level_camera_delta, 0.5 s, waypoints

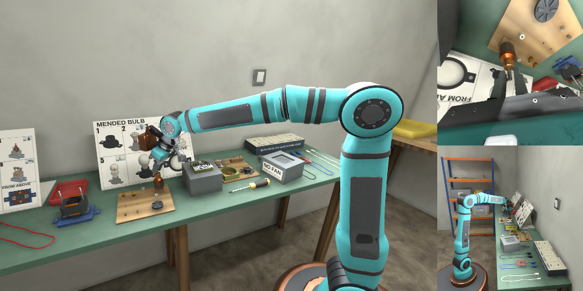R -239 407 714, -42 89 16, -35 1 -93, 17. Camera 521, 1 39 92, 100 -2 0

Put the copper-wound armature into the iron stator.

R500501500500500500483
